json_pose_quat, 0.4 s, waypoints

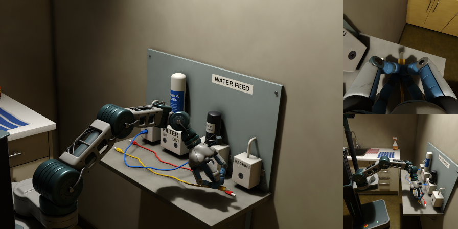R 444 -496 921, -2 -63 -78, -70 56 -44, 3, tips 0 -10 151, 5 0 148, 0 12 153, -11 0 153. Base. Camera -915 -981 1698, 84 42 -34, 46 -89 4
{"arm": {"position": [0.444, -0.496, 0.921], "rotation": [0.134, 0.353, -0.874, 0.307], "gripper": 0.003, "thumb": [0.000, -0.010, 0.151], "index": [0.005, 0.000, 0.148], "middle": [0.000, 0.012, 0.153], "ring": [-0.011, 0.000, 0.153]}, "base": [0.000, 0.000, 0.000]}

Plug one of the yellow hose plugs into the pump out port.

{"arm": {"position": [0.446, -0.516, 0.931], "rotation": [0.055, 0.541, -0.779, 0.312], "gripper": 0.000, "thumb": [0.000, 0.015, 0.131], "index": [-0.029, 0.000, 0.115], "middle": [0.000, -0.030, 0.110], "ring": [0.030, 0.000, 0.110]}}
